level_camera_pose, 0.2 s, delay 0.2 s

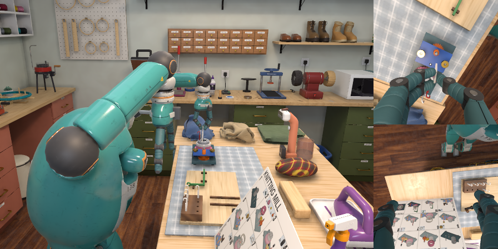R -59 322 741, 0 100 0, 9 0 100, 126, tips 0 -75 146, 12 74 147, -12 74 147. L 83 465 1428, 0 100 2, -94 1 -34, 0, tips 0 8 145, 12 -8 147, -12 -8 146. Base. Camera 1540, 0 30 95, 100 -1 0
R485580435500600500509500600126t500500500i500500500m500500500 L521616607500600502406501466000t500500500i500500500m500500500 B500500500

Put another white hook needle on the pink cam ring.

R485581435 L523618631501600503401501488000t500498499i500501499m500501499
